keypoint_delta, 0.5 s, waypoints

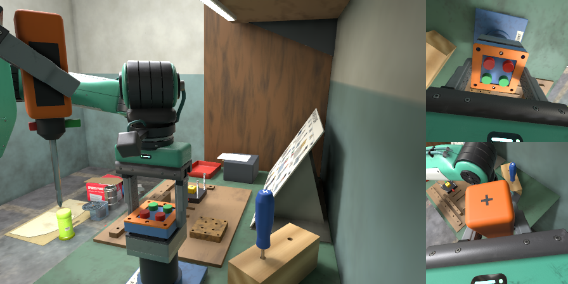R -173 13 323, 63 62 47, 59 0 -80, 42. L -92 229 419, 0 100 0, -96 0 28, 75. Base. Camera 387, 0 24 97, 100 -1 0

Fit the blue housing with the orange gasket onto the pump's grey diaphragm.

R499499500507500492495500508 L499508499487500506516499498
